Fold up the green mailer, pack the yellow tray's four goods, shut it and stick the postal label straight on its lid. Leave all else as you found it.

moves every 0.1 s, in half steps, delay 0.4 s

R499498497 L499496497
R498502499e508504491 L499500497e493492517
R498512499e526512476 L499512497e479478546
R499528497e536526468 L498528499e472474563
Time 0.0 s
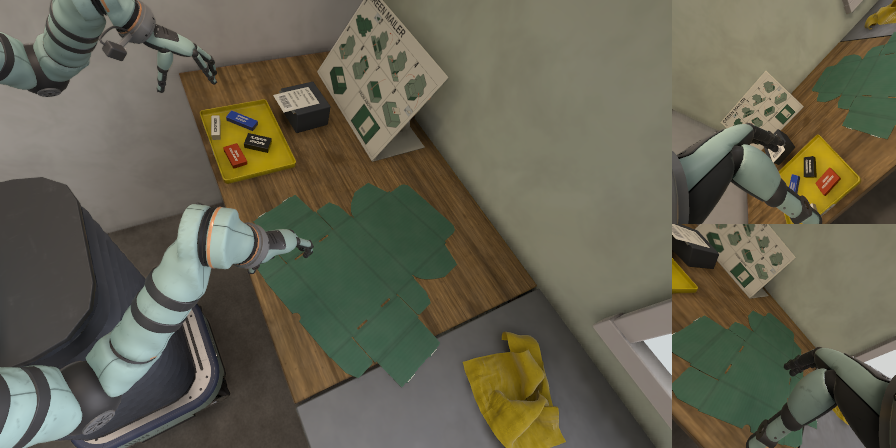C558 R494646314500600500589500545080t513490603i518589604m503590605e433643257 L443622394500600500411500454081t513510603i518411604m503410605e371629399

R499540497e539536466 L498540499e475480563
R500548500e541538465 L500548500e478486555
R501550498e537536467 L500548500e483492544
R499542497e529536478 L499540497e491498535
R497538498e518540491 L498538496e494500530
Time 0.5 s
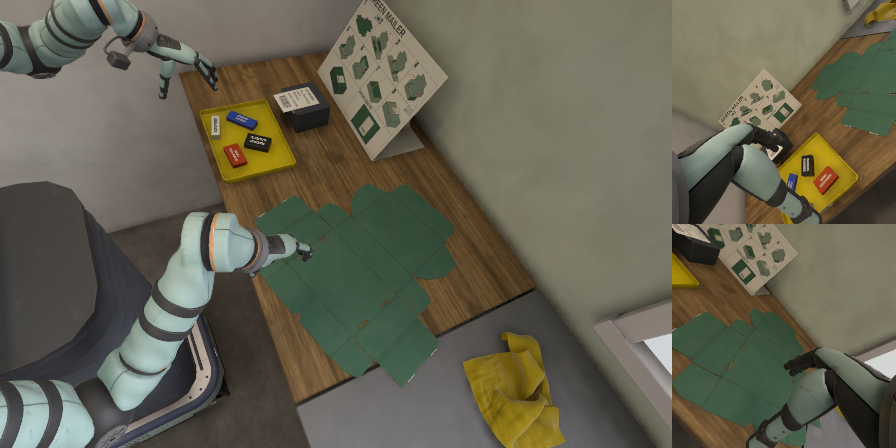C558 R494652314500600500589500545080t513490603i518589604m503590605e438646253 L443627394500600500411500454081t513510603i518411604m503410605e368625407

R497536498e510542499 L497536498e498502528
R499538497e506544502 L498538499499500502500e499504526
R499536497499500502500e512542501 L498534499e502502523
R499536497e514540497 L498534499e499500523
R499534497e510542499 L499534497e502498523
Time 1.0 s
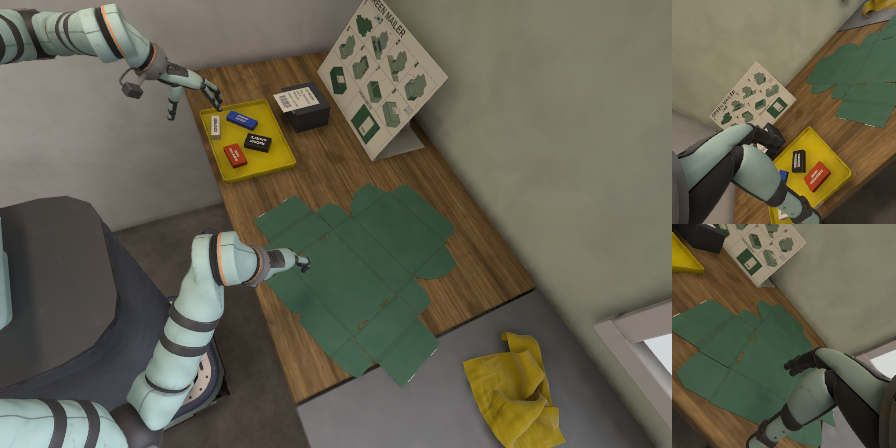C558 R494666314500600500589500545080t513490603i518589604m503590605e446660245 L443642394500600500411500454081t513510603i518411604m503410605e363624420

R498530499e506546506 L498532496e502494523
R498522499501500498500e504546512 L498522496e504486522
R498510499e502534511 L498508499501500498500e504476519
L498498499e501478510
R499494497 Le499490502
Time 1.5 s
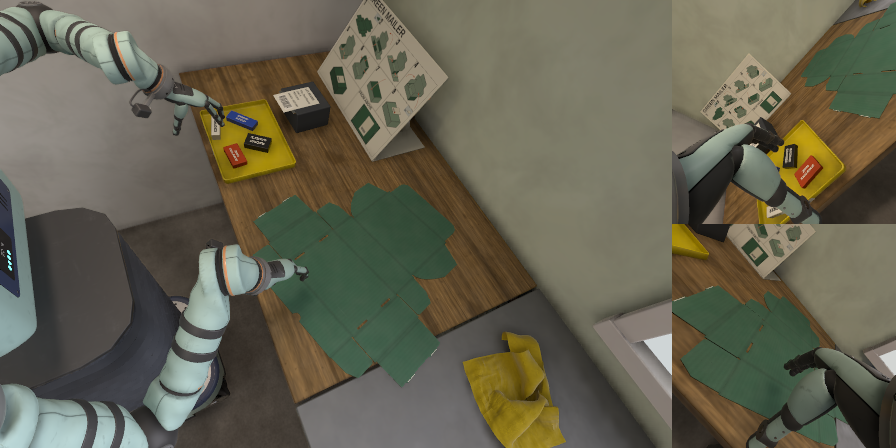C558 R494677314499600499589501545080t513490603i518589604m503590605e449672246 L443653394499600500411499454081t513510603i518411604m503410605e363623427

R498496496
hold
hold
B502496499
L499498497 B508486497
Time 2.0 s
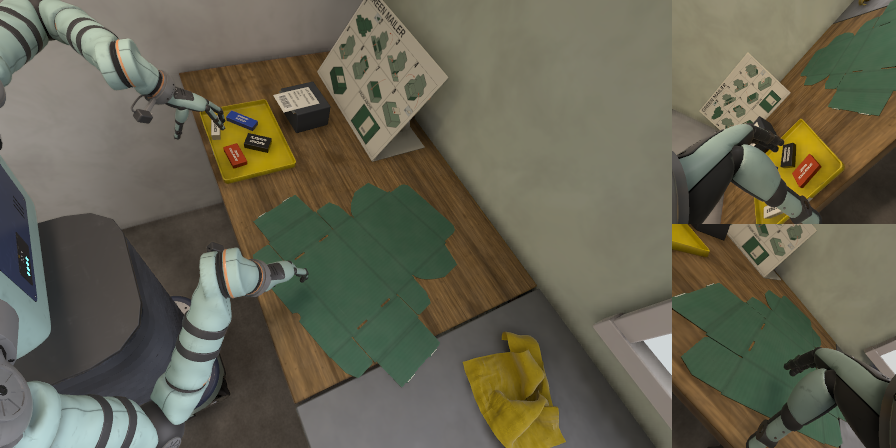C558 R494678314500600500589500545080t513490603i518589604m503590605e449676247 L443654394500600500411500454081t513510603i518411604m503410605e364619429

B515473494
R508504491502500501500 B520462491
B524455489
B524455489
B521461490
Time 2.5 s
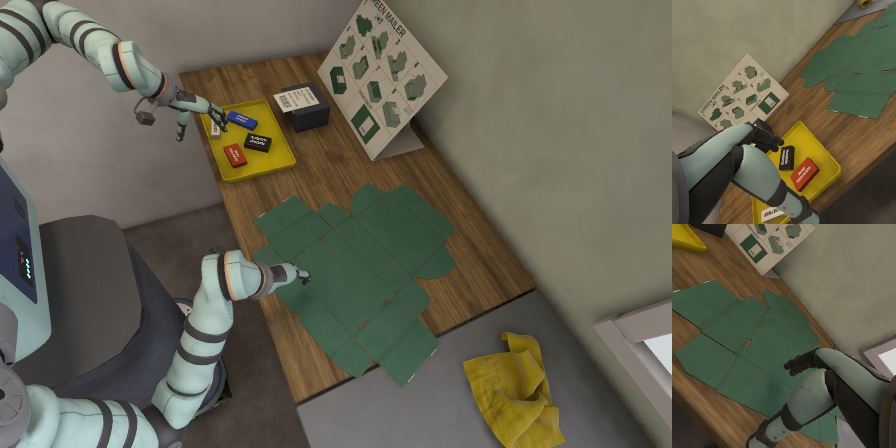C558 R497677312501600499589500545080t513490603i518589604m503590605e451676245 L446654392500600500411500455081t513510603i518411604m503410605e367619428

B516471493
B509485496
hold
hold
hold
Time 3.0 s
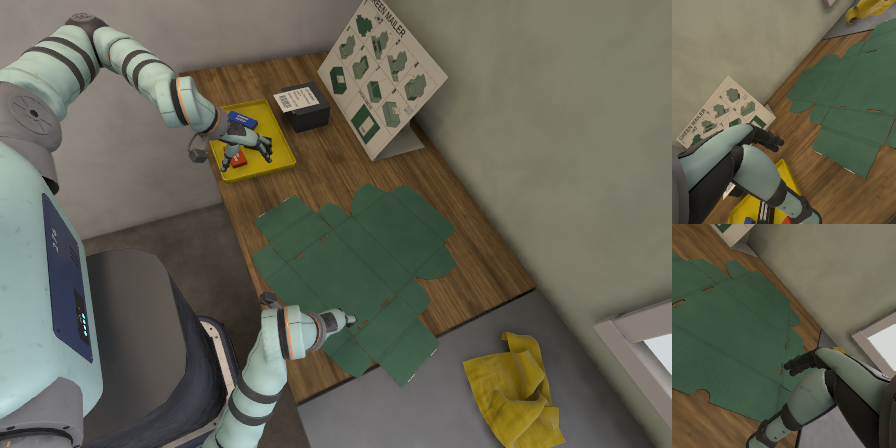C558 R522679289500600500591500541080t513490603i518589604m503590605e472676225 L475654372499600501409500459081t513510603i518411604m503410605e396619412

hold
hold
hold
hold
hold
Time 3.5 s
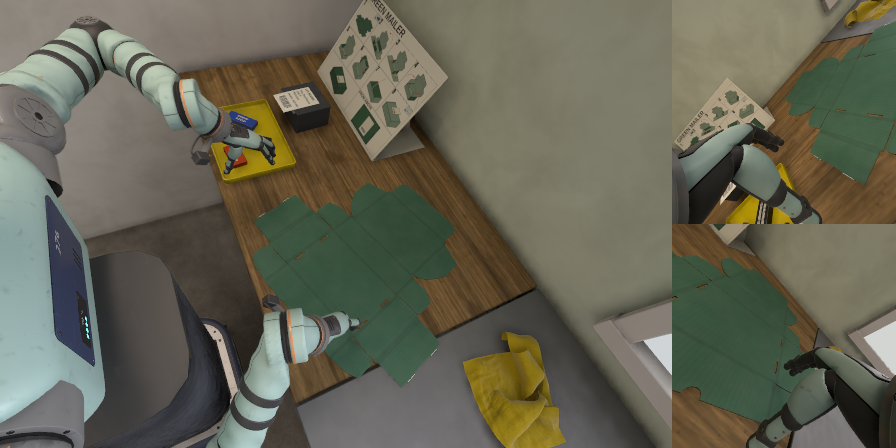C558 R521678290500600500591500541080t513490603i518589604m503590605e473676225 L474654373500600500409500459081t513510603i518411604m503410605e397619411

hold
Rt500497499i500504498m500502499
Rt500490495i500512494m500508496
Rt499484491i500516490m500514492
Rt499484489i500517488m500516489
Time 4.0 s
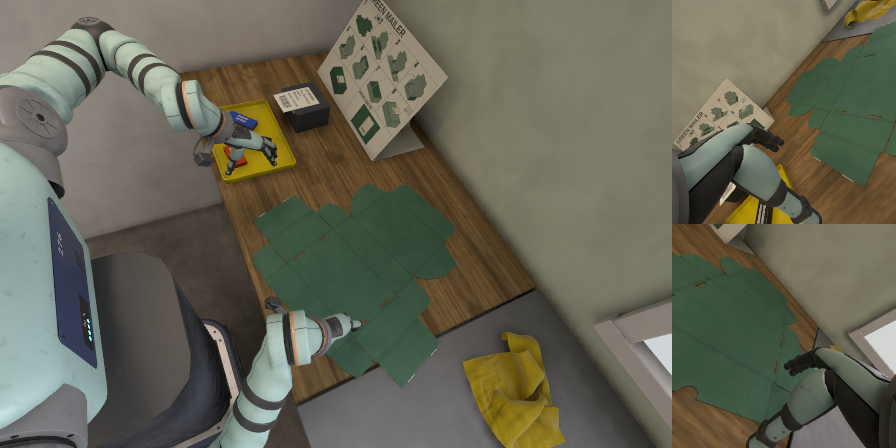C558 R522678290500600500591500541080t513490603i518589604m503590605e473676225 L475654372500600500409500459081t513510603i518411604m503410605e397619411

Rt498489491i500513490m500510492
Rt499494494i500509492m500508493
Ri500504496
Ri500501498
Rt502499499
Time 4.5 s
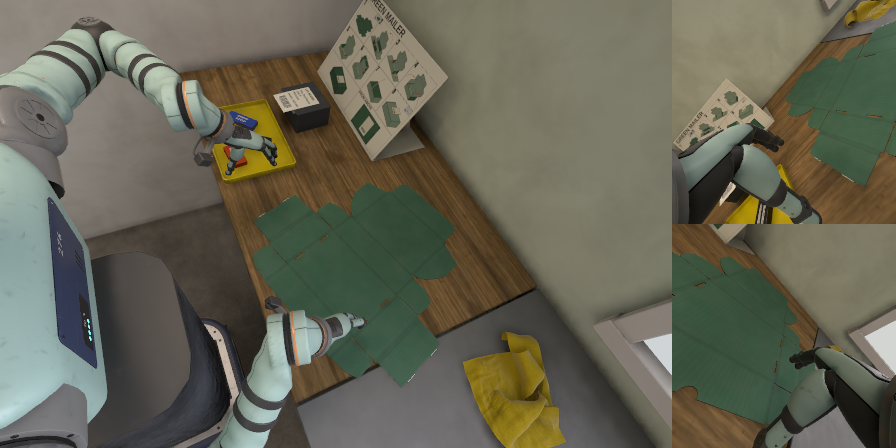C558 R522678290500600500591500541080t512473594i518605596m503605596e473676225 L475654372500600500409500459081t513510603i518411604m503410605e397619411

Lt500503499i500496498m500498499
Lt499510495i500488494m500492496
Lt499516491i500483489m500485491
Lt499516488i500482487m500484489
Lt499511490m500490492
Li500495494m500492493
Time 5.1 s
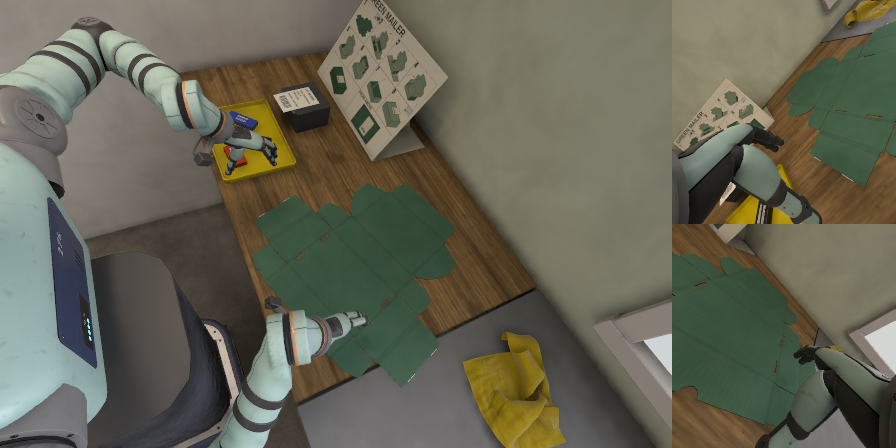C558 R522678290500600500591500541080t512469589i518610590m503610591e473676225 L475654372500600500409500459081t513511603i518410604m503410605e397619411

Lt501503497i500497496
hold
R510496499500496500500t500503503i500497503m500497503 L507504497
R552496506498484503500t500508507i500491507m500491507 L532534493497496505500
R595494513496472507500t500511508i500488509m500488509 L557564490494490510500
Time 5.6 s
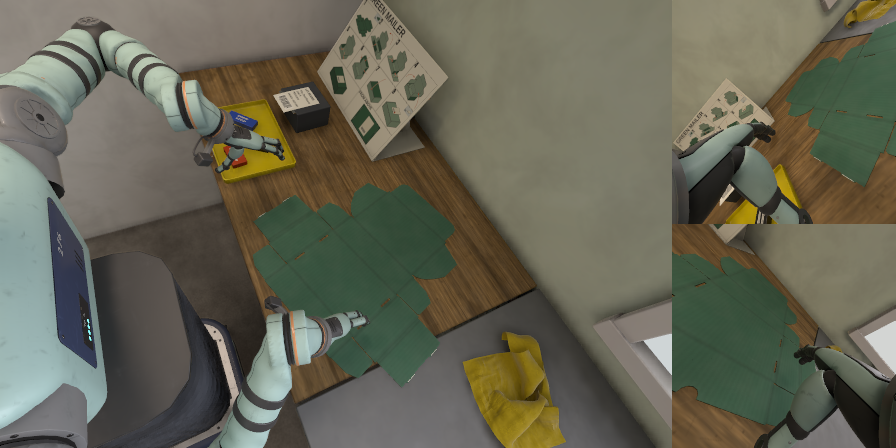C558 R522678290500600500591500541080t513469589i518610590m503610591e473676225 L475654372500600500409500459081t511530590i518391591m503391592e397619411

R613494514494468506500t500510507i500487509m500488509 L571578487494490510500
R616492513496466507500i500488508m500488508 L571580487494490510500
R612490511496466507500t500504502i500488506m500487505 L560574489495490509500
R609490512497466505500t500504502i500489504m500488503 L546572490497492505500
R607494513498468503500t500505503i500495502m500495501 L526570492499496502500
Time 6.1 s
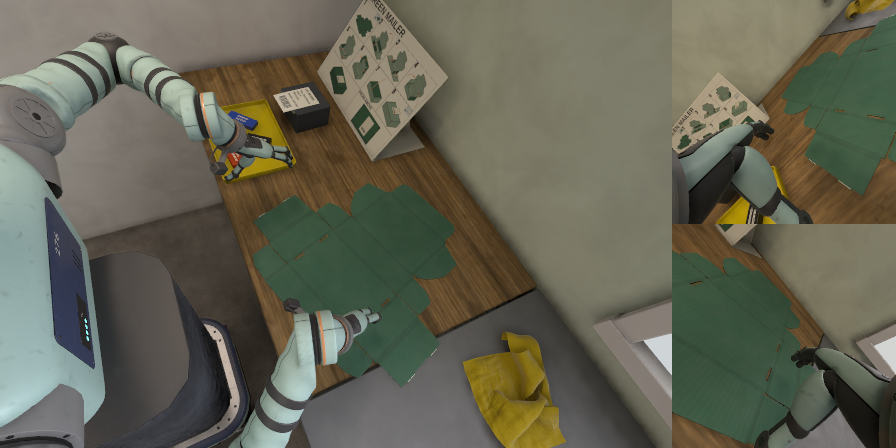C558 R536678292497600497584505554080t513477596i518600597m503601599e488668225 L483664371495600497411494455081t512531589i518390589m503389590e409631407

R598504512498470503500t500507504i500498501m500496500 L510560495500498500500
R563530508497480501500t500507503i500497500 L501534498500500500500
R528548503498492499500t500506502
R507532500t500504501
Rt500503501
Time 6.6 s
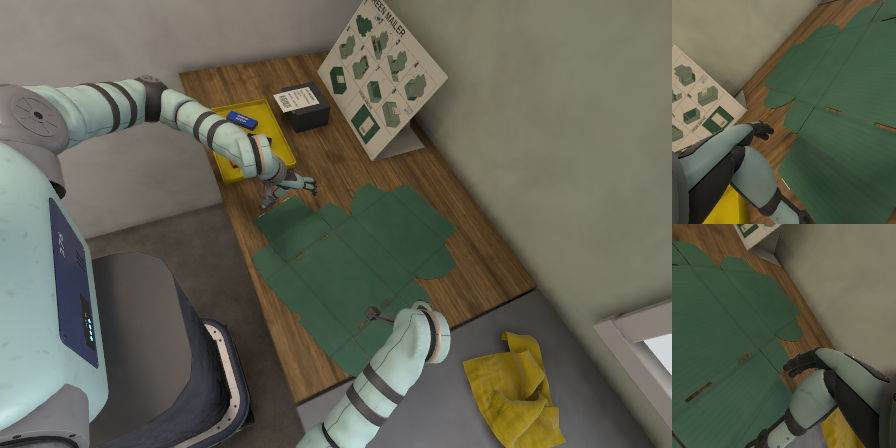C558 R567678296492599490563513577080t513485602i518587605m503586605e508650233 L496685369488599493415486449081t513531589i518390589m503389590e418643399

Rt500503500
hold
Rt500502500
R498498499500498500500
R498494499 L499494497
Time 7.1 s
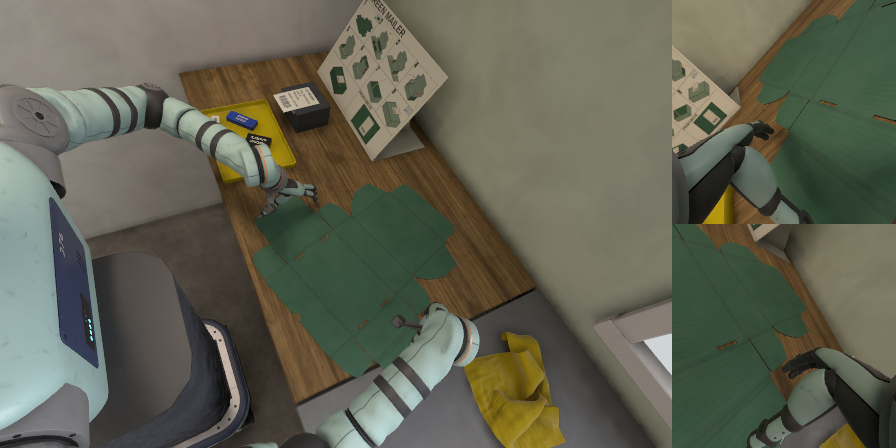C558 R573685296492599488558514581078t513493604i518583605m503584605e509649235 L496688369488599493415486449081t513531589i518390589m503389590e417644399

R497492498
hold
hold
R498500499 L498500499
R499512497 L499514497
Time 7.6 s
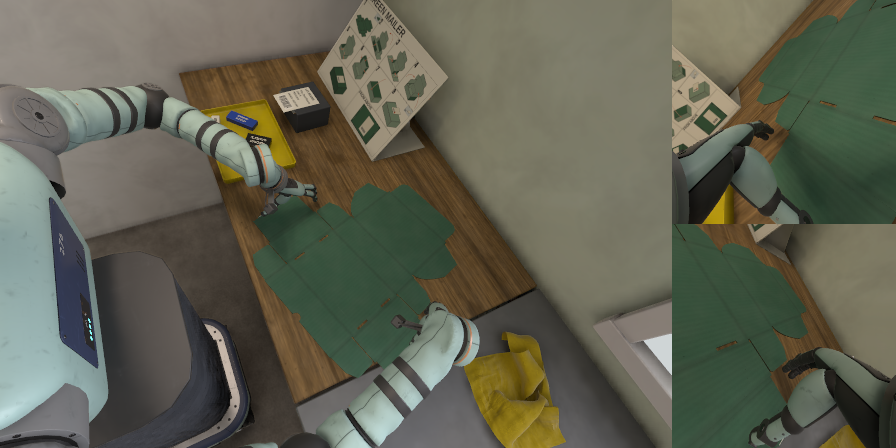C558 R573685296492599488557514581075t513495604i518583605m503584605e509649235 L497688369488599493415486449081t513531589i518390589m503389590e417644399

R500524496 L503526495
R499526497 L502526497
R497520498 L497520498
R477510488500504500500 L486510496500504500500
R455502478500508500500 L476502493500508500500
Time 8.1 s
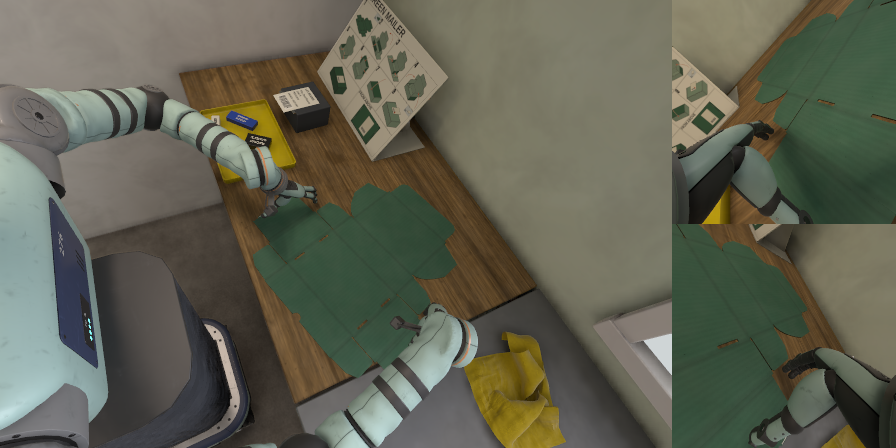C558 R573688296492599488557514581075t513495604i518583605m503584605e509650235 L497691368488599493415486450081t513531589i518390589m503389590e417646398

R446500470500510500500 L473500491500508500500m500502501
R446500470500510500500 L472498492500508500500m500503502
R448500471499508502500m500498501 L472498492499508502500
R446500473499508502500 L472498492499508502500m500502502
R446500473499508502500 L472500492499510502500m500503502
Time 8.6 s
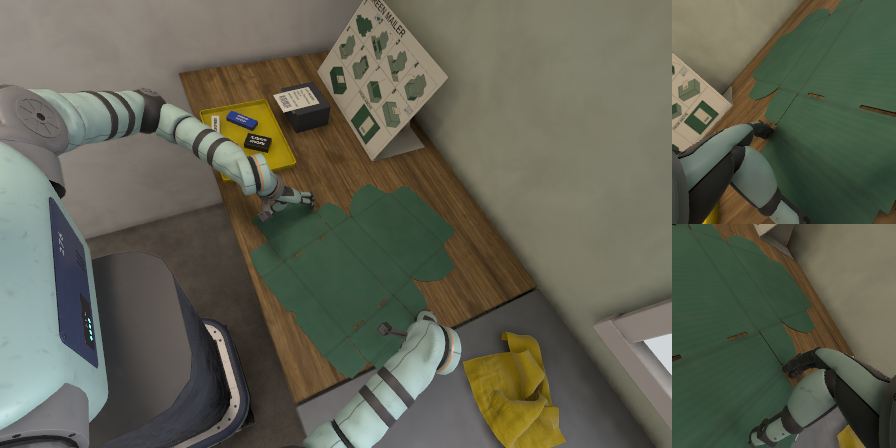C558 R566691292492599489561513578076t513495604i518583605m503584605e503656229 L493694367488599494413487453081t513531589i518390589m503387589e414647398

R446500470499508502500 L473500491499510502500m500503503
R446500470498510503500 L472500492499508502500m500504503
R445500472498510503500m501498500e462522477 L472498492499508502500
R446500473499508502500e460522478 L472500492499508502500m500505503
R448500471499508502500 L473500491499508502500
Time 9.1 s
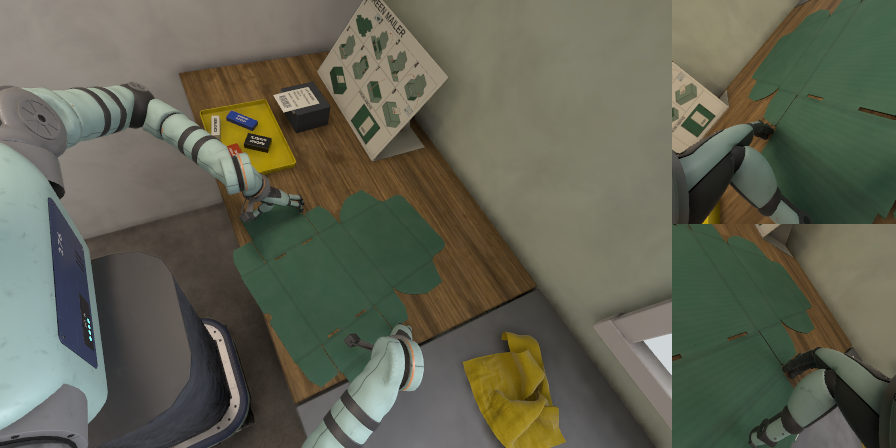C558 R553691286492599490567512574075t513495604i518583605m503584605e496663220 L487694365488599495409487460081t513531589i518390589m503388590e409645400

R448500471499510502500 L473500491499510502500m500505503
R446500473499510502500 L472500492499510502500
R445500472499508502500 L472500492499508502500m501505502
R445500472499508502500 L472500492499508502500m501505502
R446500473499508502500 L472500492499510502500
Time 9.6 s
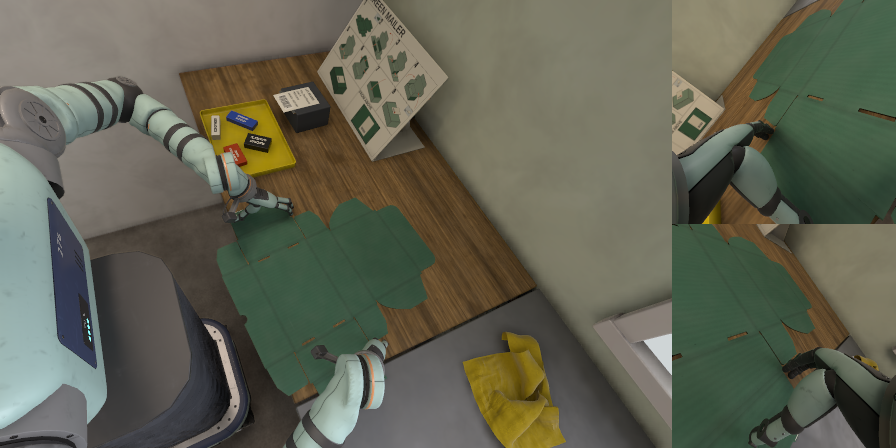C558 R537691278491599491573513567075t513495604i518583605m504583605e482670211 L479694363488599496406487469081t513531589i518390589m503388591e401643402

R451500473498508503500m500499501 L472500492500508504500
R461500479498506503500 L478500494500506504500
R474496489500504500500 L489498496499506502500
R480480509505502499500 L507482500499508502500
R483462532513498494500 L528466503500514500500
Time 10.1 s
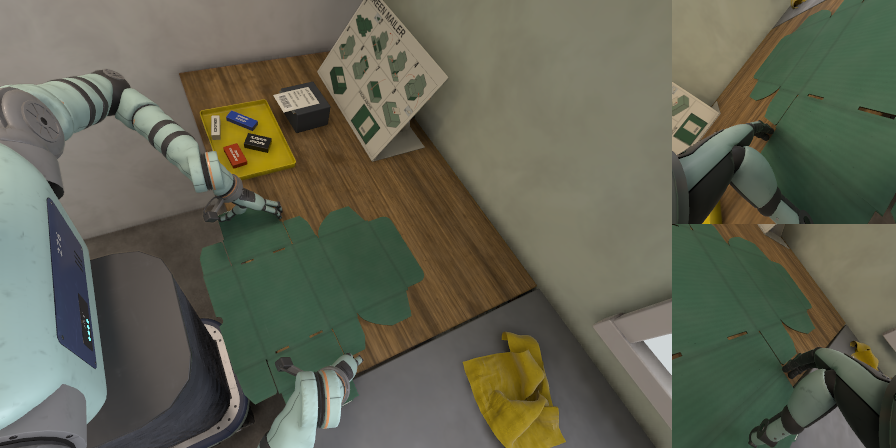C558 R523691270490599492578513561075t513495604i518583605m504584605e471672203 L472694361488599497404487477081t513531589i518390589m504390591e396641403

R471466557524496487500m500501499 L555472502499528497500m500498499
R455480578535494481500 L572488501498540496500m500497499
R449486586539494477500 L576496501499546495500
R446488586541494478500 L578498502500546493500m500498499
R448488588541492478500 L579498501497546493500
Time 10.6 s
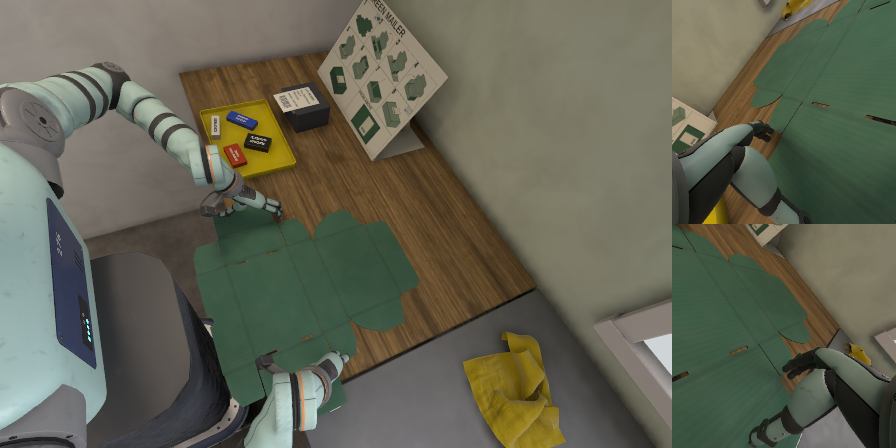C558 R516686277495600503579502561075t513495604i518583605m504582606e466674205 L477690362488599499401487491081t513531589i518390589m504393592e400637405

R449490589541492478500 L579496501497546493500
R448492587541494478500 L581496502500544493500
R448492587541494478500 L579498501500544493500
R448492587542494476500e464506530 L578496502500546493500
R451492582538492479500 L572496501500544493500
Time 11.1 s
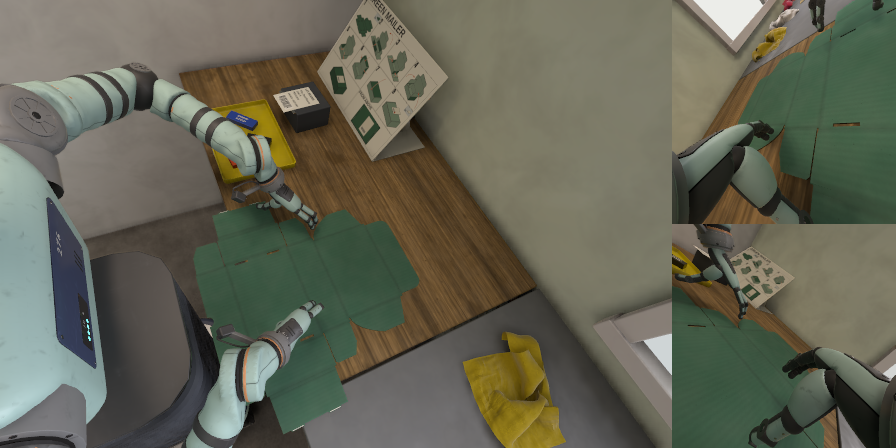C558 R503682303514591539572463559075t513495604i518583605m504584605e451678209 L499690362492600501406492534081t513531589i518390589m504389591e416636404

R467496550524494487500 L543496498499526495500
R488498516 L513496498
hold
hold
R499498497
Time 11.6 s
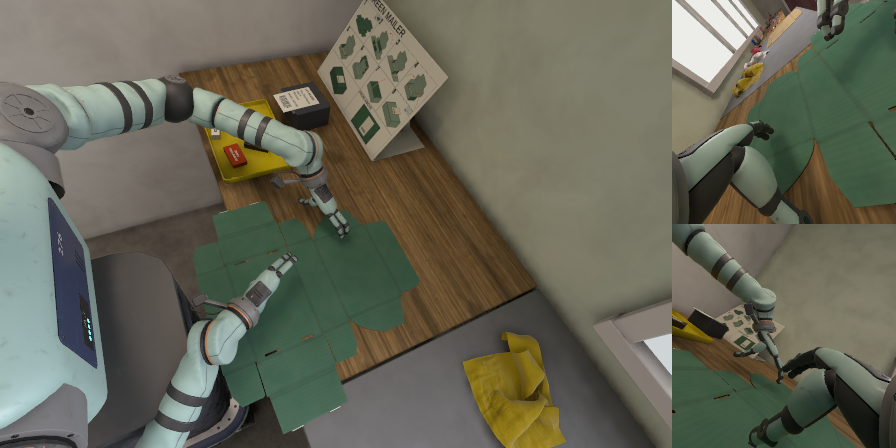C558 R492680325527570567559434545075t513495604i518583605m504584605e439680218 L519690363497600501425497566081t513531589i518390589m504389591e434636397

hold
hold
R500498496
hold
R499498497
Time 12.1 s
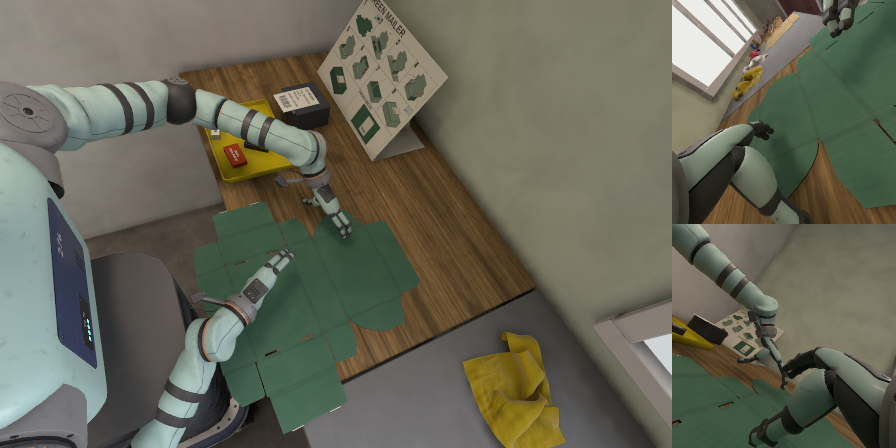C558 R491680325527569567559433545075t513495604i518583605m504584605e438680218 L519690363498600501425498566081t513531589i518390589m504389591e434636397

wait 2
B496500500
B485499500
B471499501
B458499501
B448498501
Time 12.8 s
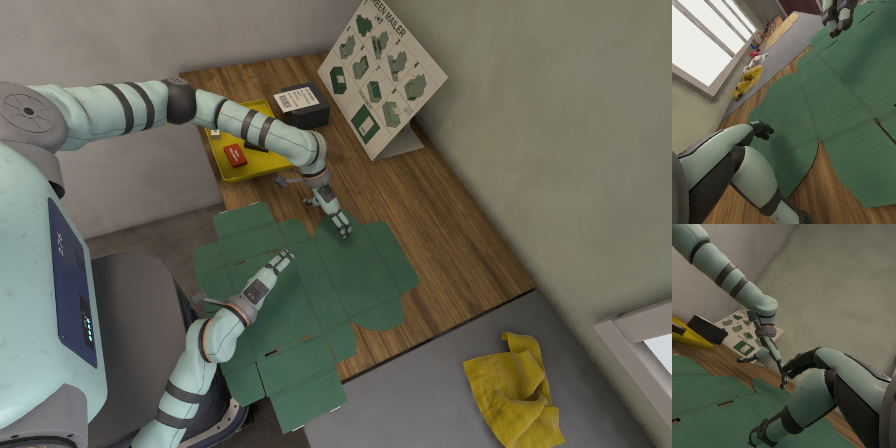C558 R491680325527569567559433545075t513495604i518583605m504584605e438680217 L519690363498600501425498566081t513531589i518390589m504389591e433636396

B444498501
B446498501
B453498501
B463499501
B478500501
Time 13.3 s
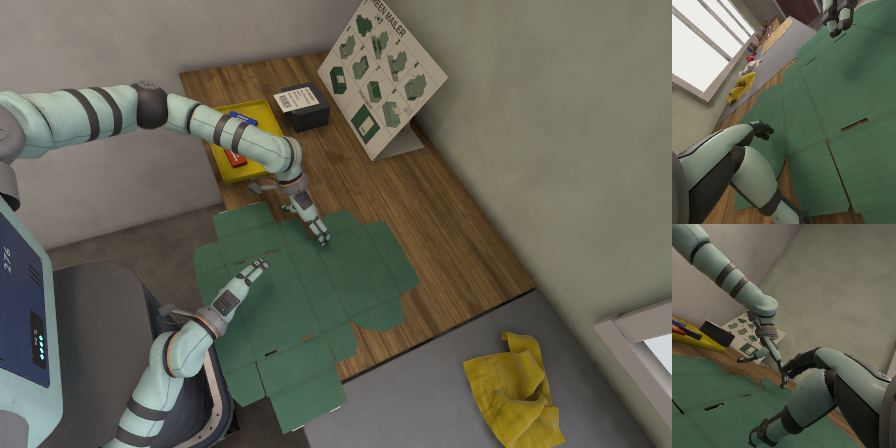C558 R475680317527569567559433545075t513495604i518583605m504584605e422680209 L502689355498600501425498566081t513531589i518390589m504389591e417636389

hold
hold
hold
hold
hold
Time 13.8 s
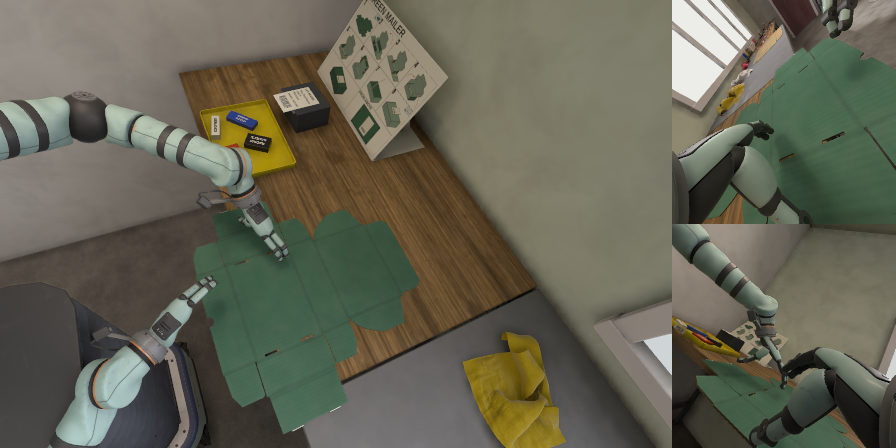C558 R453680307527569568558433545075t513495604i518583605m504584605e402680200 L480689345499600502424498565081t513531589i518390589m504389591e396636379

L493492496
hold
hold
hold
hold
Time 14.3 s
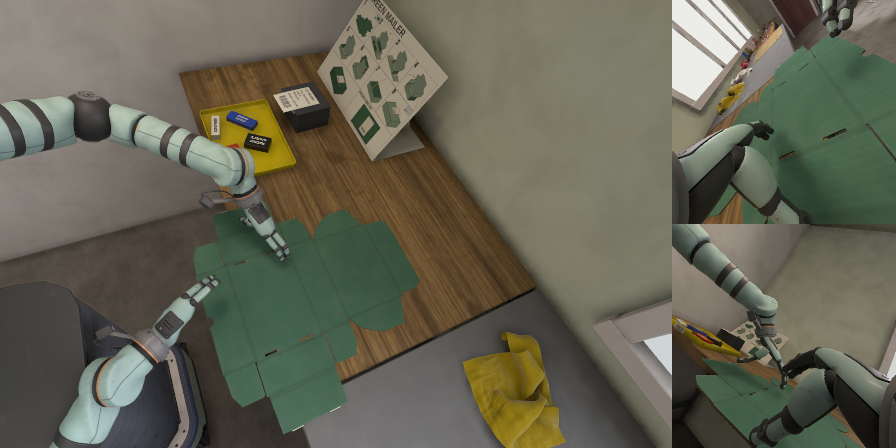C558 R455680307526569567559433545075t513495604i518583605m504584605e402680200 L481689346498600502425498566081t513531589i518390589m504389591e396636379

R501532498 L500522496500502500500
R507564500 L501544494
R524554507 L501540494
R539528517500502500500 L499524497
R539494517498504503500 Lm499503503
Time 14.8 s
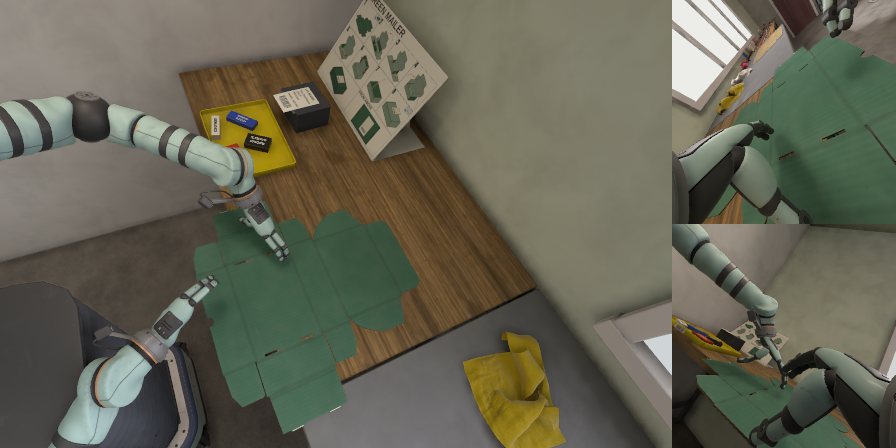C558 R455681308526569567559433545075t513495604i518583605m504584605e402680200 L482690346498600501425498566081t513531589i518390589m504389591e397638378

R536466515496504507500 L498514499m499505504
R529446510491506511500 L498514499504502505500t501500500i500502502
R527436509489510514500t499503501e540502531 Li501502502m501507505
R537440516491512515500t499506502e552498541 Lm502508506
R548450522490512517500t499509502e570492547 Li502503503m503508507
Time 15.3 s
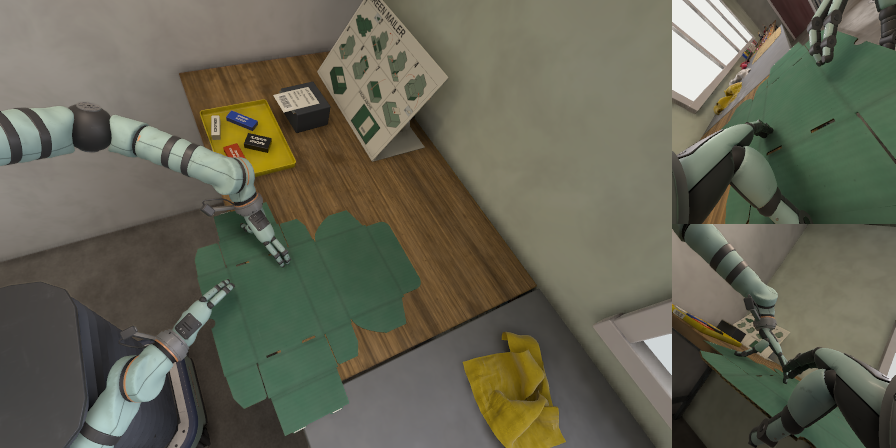C558 R463689311526570566561434545076t513494604i518583605m504584605e408680205 L482696345500600500425500566081t512531589i517389588m503385587e397641376

R555466524489514519500t500512503e578486550 Lm503509507
R563482524490516517500t500513503e576482548 Lm503510508
R564500522491518515500t501512502e568480542 Li502503503m504511508
R560514520491520515500t500511502e558480535 Lt501499501m504512508
R550524514493520512500t500511502e547482526 Li502503502m504513507
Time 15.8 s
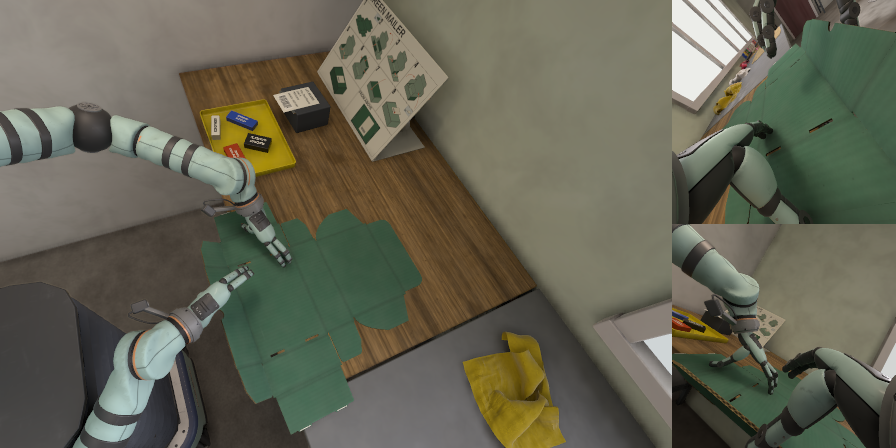C558 R471677314522578558572447544080t512488602i518583605m504584605e420680213 L483696345500600501425500566081t513531588i517389589m501385588e397640376

R538526511497516510500e534484518 Lm504513507
R521516504499510506500e518490509 Li502503502m504514508
R505502496500502500500t499505501 Li502503502m504515508
R481488481503490490500
R460478462506480483500t497505501 Lm505516508
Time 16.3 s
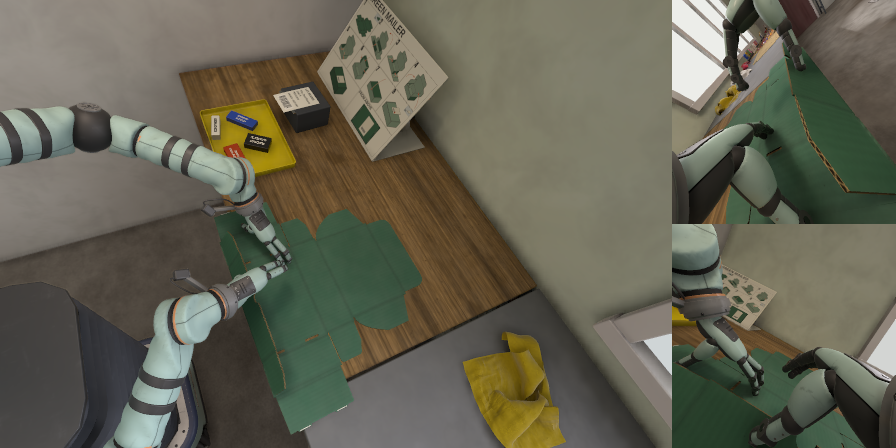C558 R487679320518586547587464534073t513497605i518583605m504584605e438674224 L483696345501600500425501566081t513532588i517389590m502386589e397641376

R456482438508478479500 Lm504517508
R461494422510480480500t497501500
R468504415511482481500t497499499e489494376 Lt499499502m504518509
R472510411509484485500t498498499e486484377
R485512416500488493500t500495499e497474397
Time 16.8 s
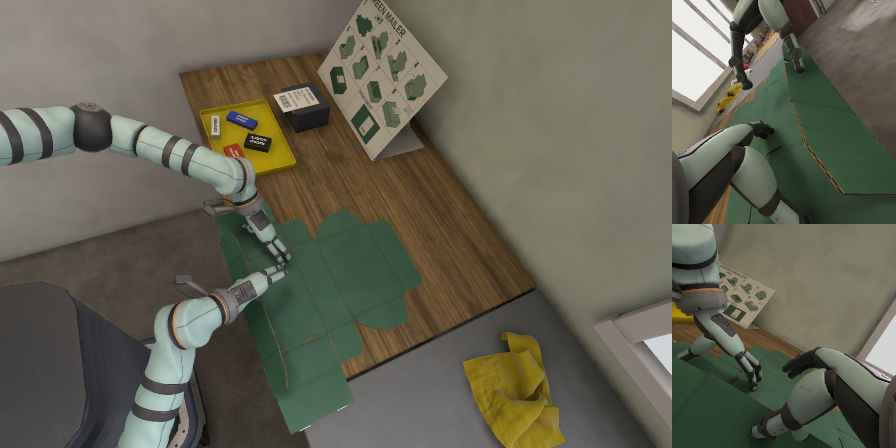C558 R484678314520584551582458539070t514500606i518583605m504584605e438675211 L483696345501600500425501566081t514532588i518390590m503386589e397641376

R502510424488494500500t501495499e514468419 Li500502501m503518508
R514508434479500508500e533464443 Lt498499501
R522506441471502513500t501498500e543462460 Lm503519509
R526504446470502515500e544462470
R526506446470504515500e542462474 Li499501501m502519509
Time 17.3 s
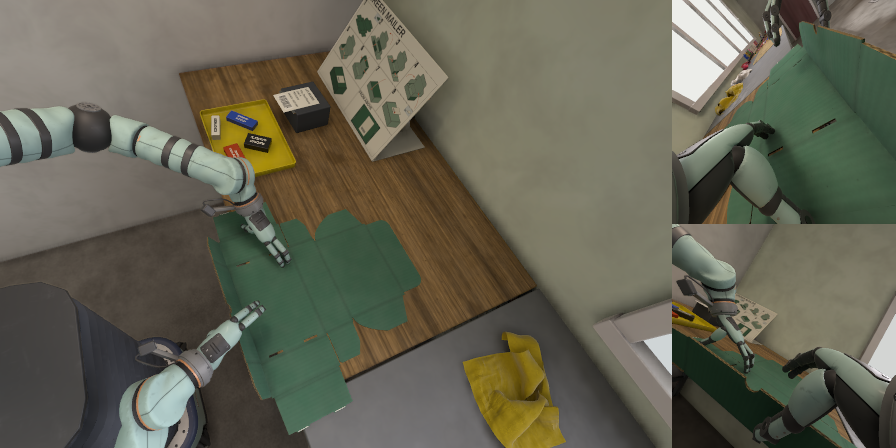C558 R478680291522579557570447547073t511498605i518583605m504584605e437671182 L483696345501600500425500566081t514531589i519391590m504387590e397641376

R526506446470504515500 Lm502520509
R523504451473504514500 Lt498499500i499500500
R513502471483502508500
R505498491 Lt498499500m502520509
Lm502520509
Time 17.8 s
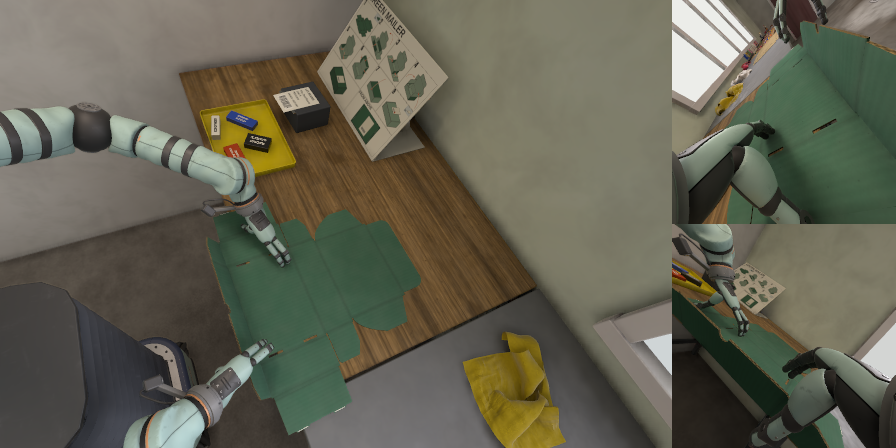C558 R483682276514592536576466556076t512495605i518583605m504584605e446662175 L483696345501600500425501566081t514531589i519391590m504388590e396641376

R499498502498500499500 Lt498499501m502521509
Li499499500
hold
hold
hold
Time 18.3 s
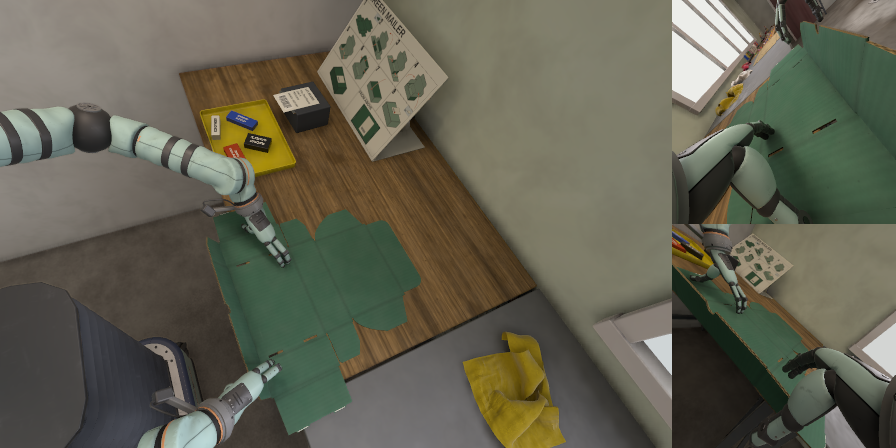C558 R486683268508597524579479558075t512495605i518583605m504584605e451657172 L483696345501600500425501566081t513531588i518391590m504388590e396641376

R501498503 Lm502522509
R500498504 Li500500499
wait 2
Lt499499501
Lm502522509
R518500509 Lm502522510
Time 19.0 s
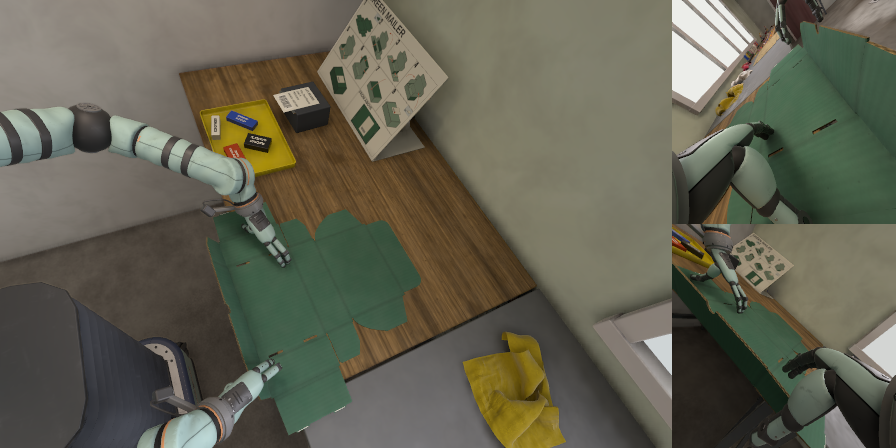C558 R486683269509597523579479558075t512495605i518583605m504584605e451657172 L483696345501600500425501566081t512531589i517390590m504389590e396641376

R553504521500498500500
R573506530 Lm502522510
R572504539500498500500 Lt500499501
R553500551
R532496564
R508496568498500503500t501501500 Lm501522509
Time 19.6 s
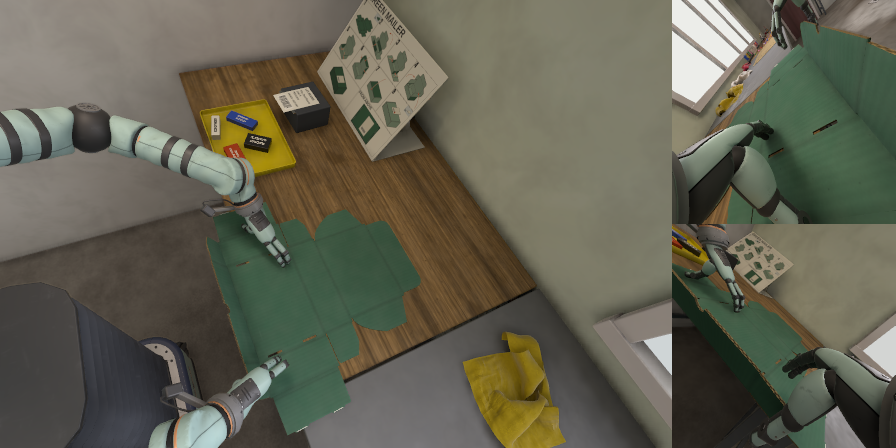C558 R494684272508597524578479559076t512495605i518583605m504584605e456656177 L483696345502600500425501566081t512531589i517390589m504389591e396641376

R487500567492500509500
R475504560487500518500
R468508549481502524500t502502500
R464510536481502524500t503502500e519492558
R461510525485500521500 Lm501521508
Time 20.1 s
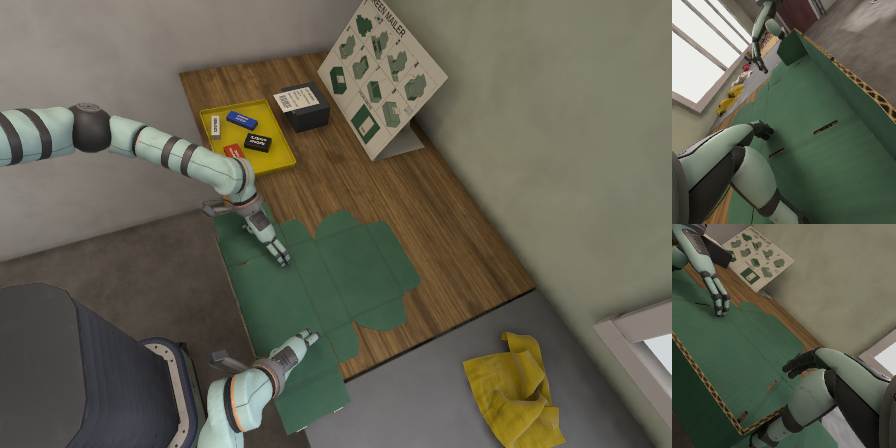C558 R503685287505597522578482560077t511494604i518583605m504584605e464657194 L483696344502600499425502566081t512531589i517390589m504390591e396641376

R487498499492496509500 Lt501500501
R532482463503492495500t502499500
R561468439509486489500t501498500
R564456426506480494500t500498500 Lm500520509
R545460441503482499500t499499500 Lt500499501
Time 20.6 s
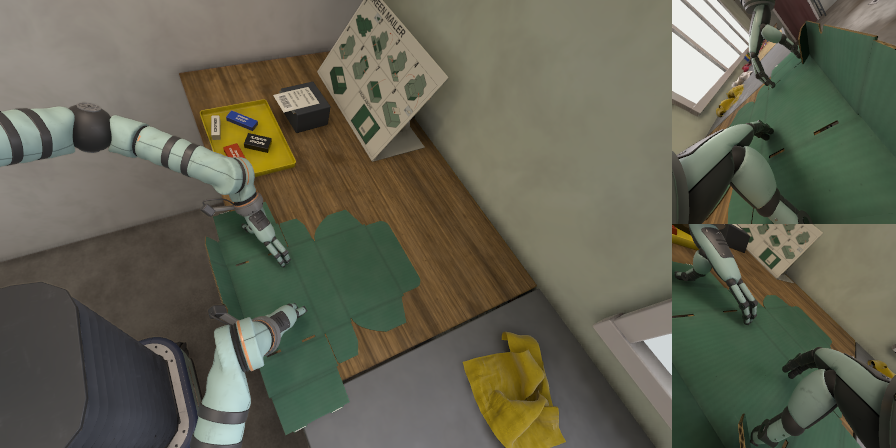C558 R494687297486599507579506561073t513497604i518583605m504584605e468656206 L483696345502600499425502567081t512531589i517390589m504390591e396641376

R520480475 Lt499499500m500520508
Rt499500500 Lm501519508
Lt501500500
hold
Lm500519508
